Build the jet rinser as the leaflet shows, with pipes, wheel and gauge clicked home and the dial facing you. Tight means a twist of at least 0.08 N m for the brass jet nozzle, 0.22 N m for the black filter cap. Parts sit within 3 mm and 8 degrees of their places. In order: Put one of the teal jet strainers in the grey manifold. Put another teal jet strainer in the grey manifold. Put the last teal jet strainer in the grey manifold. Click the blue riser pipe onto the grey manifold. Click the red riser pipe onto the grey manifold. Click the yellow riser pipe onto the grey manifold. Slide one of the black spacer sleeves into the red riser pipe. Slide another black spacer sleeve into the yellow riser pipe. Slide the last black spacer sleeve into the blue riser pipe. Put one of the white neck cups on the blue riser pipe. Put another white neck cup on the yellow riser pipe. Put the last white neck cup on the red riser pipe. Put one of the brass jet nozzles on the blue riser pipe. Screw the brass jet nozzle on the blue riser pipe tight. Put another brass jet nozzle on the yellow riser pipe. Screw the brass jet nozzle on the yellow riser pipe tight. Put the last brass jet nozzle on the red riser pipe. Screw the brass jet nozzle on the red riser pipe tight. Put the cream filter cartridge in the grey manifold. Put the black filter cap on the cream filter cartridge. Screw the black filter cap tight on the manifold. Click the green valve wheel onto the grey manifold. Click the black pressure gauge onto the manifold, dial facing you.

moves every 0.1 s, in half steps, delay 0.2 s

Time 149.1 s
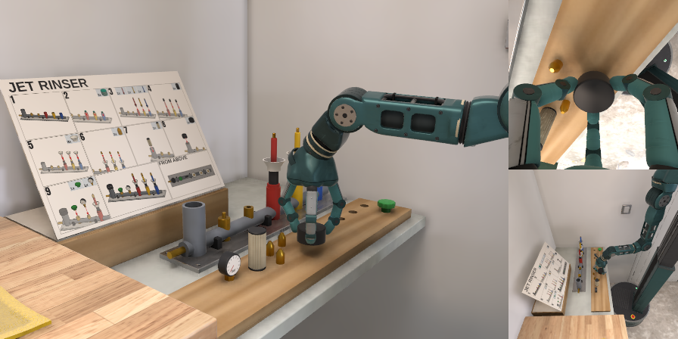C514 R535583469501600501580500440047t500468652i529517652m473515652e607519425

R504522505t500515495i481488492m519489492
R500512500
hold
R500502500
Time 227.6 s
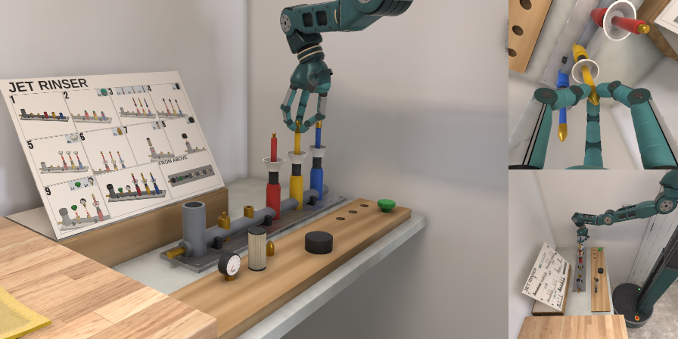C514 R532545540480597517426474562009t500487651i511507651m488507652e565473486

R499498498500622503500
R499496498501624502500
R498496501501624502500
R498498501500622503500t500521488i475486481m527484479
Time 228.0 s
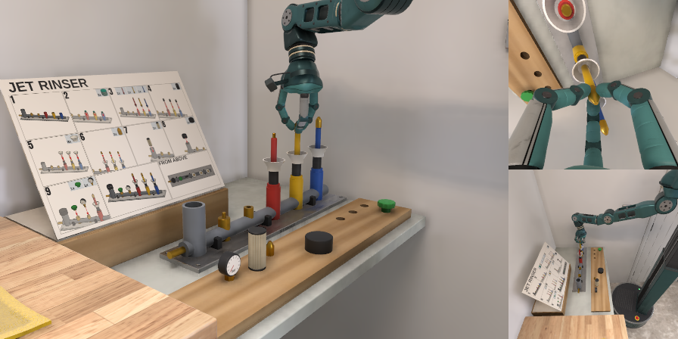C514 R532545540503597526507474596009t500487651i512507651m488507652e566474486

R500498503501622504500
R500496503501616502500
R498496501501576502500t500520488i476486482m526484479
R500498500501532502500
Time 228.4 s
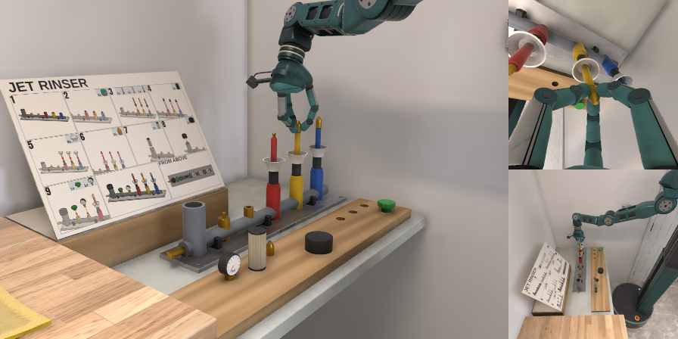C514 R531545540521597515577474558010t500487651i512507651m489507652e567477485

Ri477487483m525485481
hold
Rt500515492i482490488m520488486
Rt500505497i493496496m507496496
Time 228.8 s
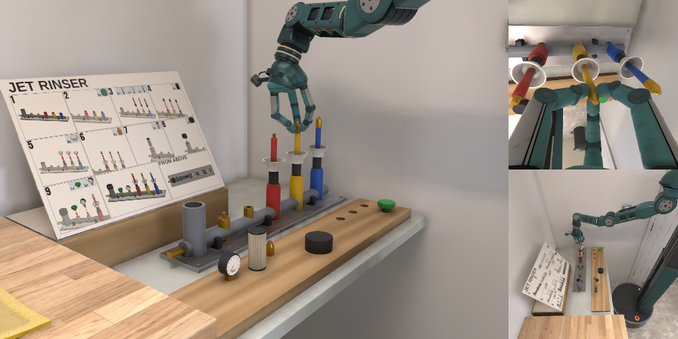C514 R531545540524597510589474538010t500487651i512507651m489507652e567478485

R502496499501498502500t500499500i501500500m499500500
Rt500499500
R502498499500490500500t500499500i501501500m499501500
R502500499500452500500t500499500i501501500m498501500
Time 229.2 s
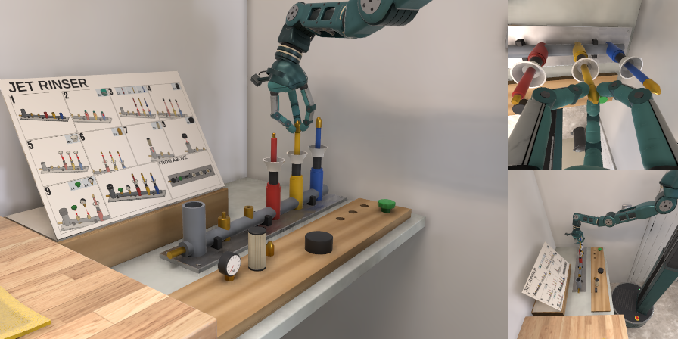C514 R532544540524597510588474539014t500484652i513508652m487507652e567478484

R503500497501410502500t500496500i504502500m495503500
R503500497501386502500t500494500i505503500m495503500
R505500496500380500500
R503498497500378500500m497502500
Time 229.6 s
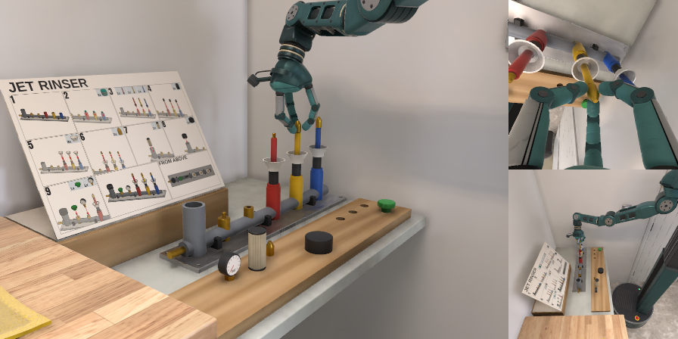C514 R532544540517597519565474571020t500481652i516509652m485509652e567477485

R503500497500380500500i501501501
R503500500500380500500
R503500500499378498500
R503500500499378498500
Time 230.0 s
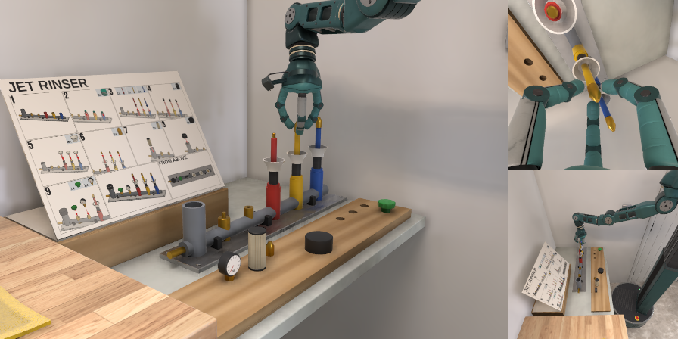C514 R532544540494596526480473594028t500477652i519511652m481511652e566474486

R501498502500378500500
R501500504500380500500
R501500504500380500500
R500498503500378500500
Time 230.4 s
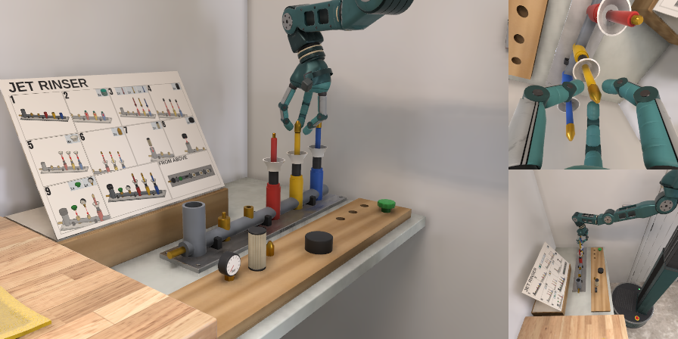C514 R532544540478596515421474556028t500477652i519511653m481511652e565473486

R500500503500378500500
R498500504502378499500
R497500503502378499500
R496500501500378500500
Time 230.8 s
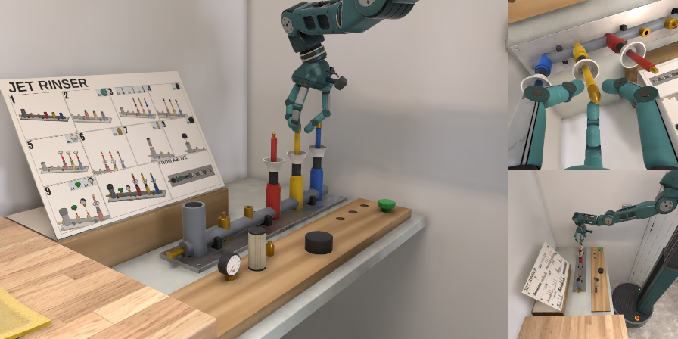C514 R532544541475596491409474468028t500477652i519511653m481511652e565476485

R496502501500380500500
R497500503500380500500
R496500501501380502500
R496500501501378502500
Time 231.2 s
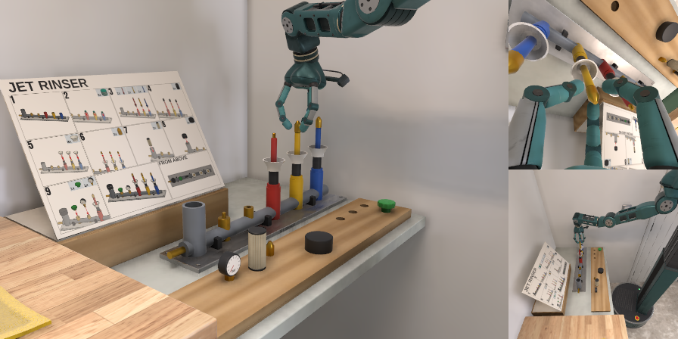C514 R532544541491596475464473410028t500477652i519511653m481511652e566479483

R497502500501388502500
R498500501502426499500
R501500502500470500500
hold
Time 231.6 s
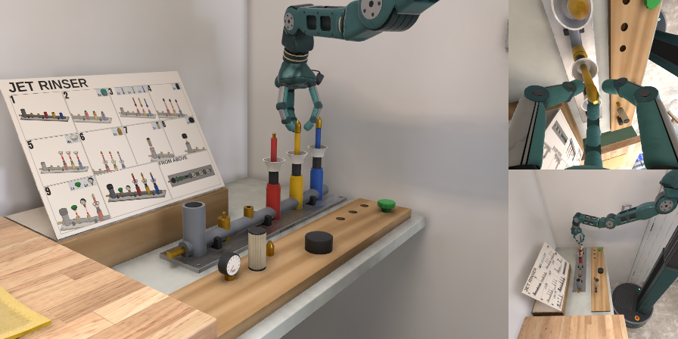C514 R532544541509597476533474409028t500477652i519511653m481511652e567481483

hold
hold
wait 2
R502500499
hold
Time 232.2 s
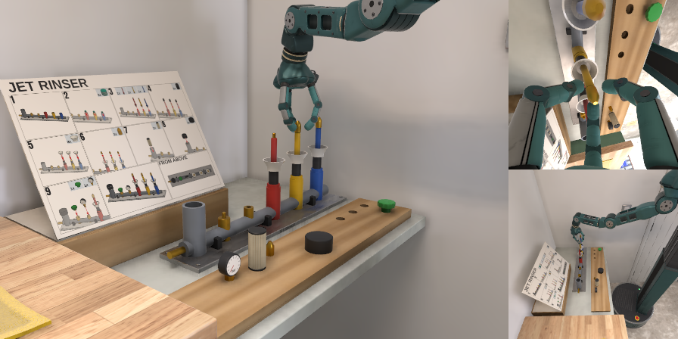C514 R532544541510597476536474410028t500477652i519511653m481511652e567480483

hold
hold
Rt500504501i495497500m503498501
hold
R500498500500502500500t500505500i495497500m504498500
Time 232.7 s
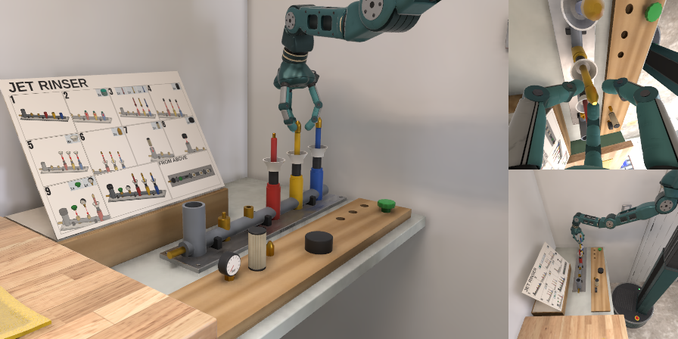C514 R532544541510596476536474410027t500478652i519511653m481511652e567481483

Rt500506500i495497500m505497500
R500500500500502500500t500504498i496497498m505497498
R500500500500502500500t500515493i482490489m518489490
Rt500518490i478488485m522487485
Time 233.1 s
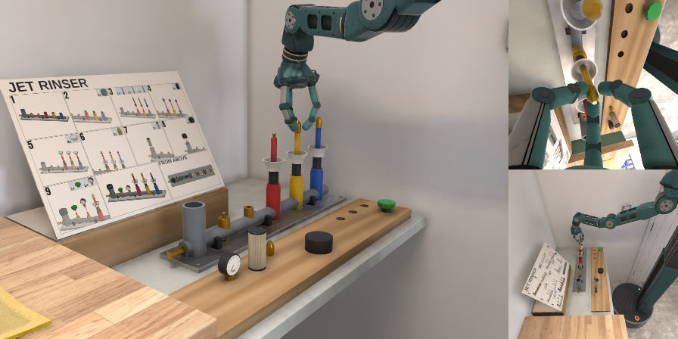C514 R532544541509597476535474410015t500484653i513507653m486508653e567481483

R500500500502510499500
R503498500500546500500i481489487
R504498499500586500500
R506498500500610500500
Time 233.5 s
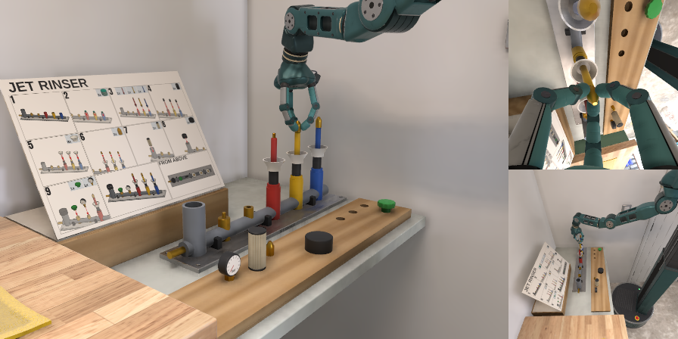C514 R532545541506597475523474406010t500486651i510506651m488507651e567481482

R506498500500618500500t500518490i479488485m522487484
R506498498500622500500t500520488i476486482m525485481
R506498498500622500500t500522486i474485479m528484478
R506498498499622498500t500523486i472484478m529483477
